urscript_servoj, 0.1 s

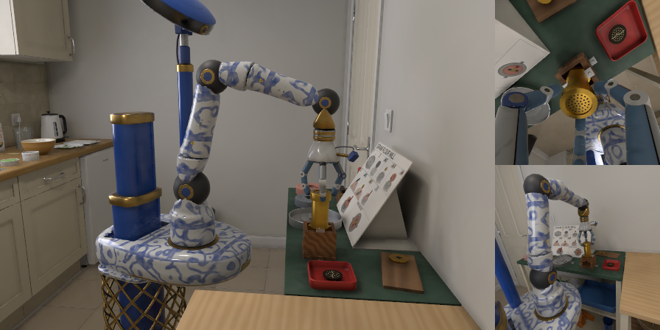R joints -15 6 -3 102 0 72 148, 442 85 179, 0 0 -100, -72 -70 0, 62, tips 0 -38 146, 36 15 146, -32 24 146. Torso joints 458. Base. Camera 716 -934 468, -44 88 -20, 89 45 0
servoj([-0.2598, 0.1121, -0.0445, 1.7814, 0.0055, 1.2522, 2.5840])
rq_move(143)
set_thumb([0.000, -0.038, 0.146])
set_index([0.036, 0.015, 0.146])
set_middle([-0.032, 0.024, 0.146])
set_torso([0.458])
set_base([0.000, 0.000, 0.0000])

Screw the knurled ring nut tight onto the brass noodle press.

servoj([-0.2616, 0.0812, -0.0438, 1.7539, 0.0016, 1.2828, 2.5877])
rq_move(98)
set_thumb([0.000, -0.053, 0.147])
set_index([0.047, 0.026, 0.147])
set_middle([-0.047, 0.027, 0.147])
set_base([0.000, 0.000, 0.0001])
